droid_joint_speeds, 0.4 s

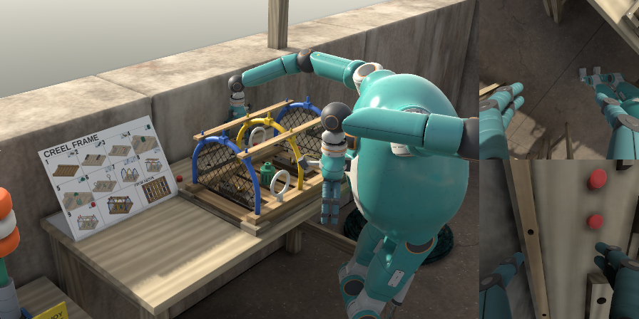R joints 75 76 -84 63 104 -69 -135, 501 -525 40, 0 0 -100, -72 70 0, 109, tips 0 -64 146, 12 63 146, -12 63 146. L joints 85 122 -65 130 -66 88 -69, 269 414 265, 0 1 -100, -16 -99 -1, 110, tips 0 65 145, 12 -63 146, -12 -63 147. Torso joints 476. Base. Camera 491 1551 955, 0 -90 -44, -100 0 0

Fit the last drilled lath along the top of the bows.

[-0.06, -0.09, 0.02, -0.16, 0.01, 0.05, -0.09, 0.13, 0.000, 0.000, 0.000, 0.000, 0.000, 0.000, 0.000, 0.000, 0.000, 0.00, 0.00, 0.00, 0.00, 0.00, 0.00, 0.00, 0.13, 0.000, 0.000, 0.000, 0.000, 0.000, 0.000, 0.000, 0.000, 0.000, 0.000, 0.000, 0.000, 0.000]
